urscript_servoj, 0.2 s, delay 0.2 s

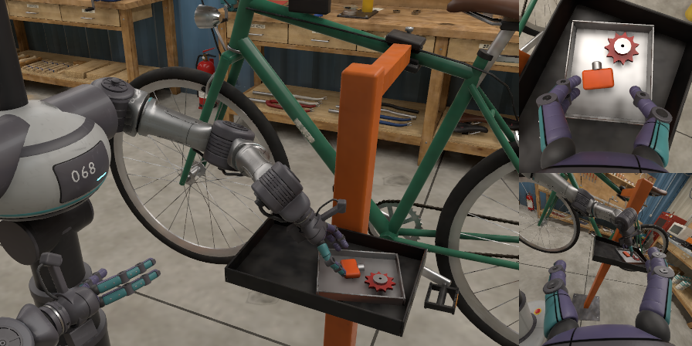R joints 132 65 23 108 25 -57 -59, 313 -152 163, 10 99 -7, 90 -6 42, 83, tips 0 -50 96, 8 49 97, -8 49 97. L joints 69 22 112 75 31 85 -26, 504 151 41, 57 26 -78, 33 -94 -7, 53, tips 0 32 96, 8 -31 97, -8 -33 97. Torso joints 370. Camera 685 -530 560, -39 80 -46, 90 43 -1
servoj([2.3111, 1.1419, 0.3998, 1.8908, 0.4396, -0.9928, -1.0320]) # right
rq_move(0) # right
set_thumb([0.000, -0.050, 0.096]) # right
set_index([0.008, 0.049, 0.097]) # right
set_middle([-0.008, 0.049, 0.097]) # right
servoj([1.2081, 0.3897, 1.9544, 1.3118, 0.5415, 1.4824, -0.4465]) # left
rq_move(93) # left
set_thumb([0.000, 0.032, 0.096]) # left
set_index([0.008, -0.031, 0.097]) # left
set_middle([-0.008, -0.033, 0.097]) # left
set_torso([0.370])

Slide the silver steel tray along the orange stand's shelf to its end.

servoj([1.2143, 0.3861, 1.9764, 1.3367, 0.6076, 1.5124, -0.4643]) # left
rq_move(94) # left
set_middle([-0.008, -0.032, 0.097]) # left
